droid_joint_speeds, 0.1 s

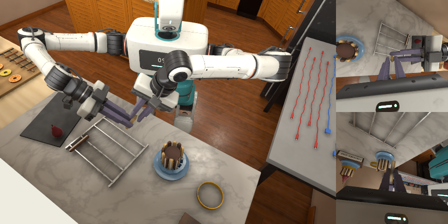R joints 115 58 -102 111 -40 56 132, 416 -74 1045, 0 77 -64, -100 0 0, 14. L joints 123 23 -95 92 -49 71 67, 418 -46 1088, -1 -47 -88, 0 -88 47, 17. Torso joints 288. Base. Camera 812 98 1618, -63 -6 -77, -15 99 5

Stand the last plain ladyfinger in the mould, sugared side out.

[0.00, 0.00, 0.00, -0.01, 0.00, 0.01, 0.00, 0.92, 0.00, 0.00, 0.00, 0.00, 0.00, 0.00, 0.00, 0.87, 0.000, 0.000, 0.000, 0.00]
